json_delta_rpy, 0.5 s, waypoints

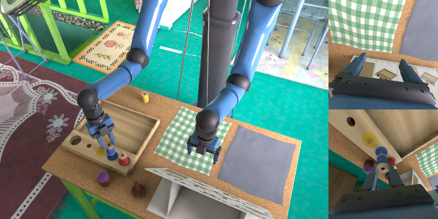R 659 -193 136, 13 26 -96, -87 50 1, 34. L 540 167 117, 0 0 -100, 0 100 0, 94. Base. Camera 1081 304 1056, -56 -31 -77, -44 90 -4

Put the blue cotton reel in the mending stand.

{"right": {"position": {"x": 0.1, "y": -0.6, "z": -34.6}, "rotation": {"roll": -0.1, "pitch": -0.1, "yaw": 0.0}, "grip": 0.00}, "left": {"position": {"x": 0.2, "y": 0.0, "z": -0.2}}}
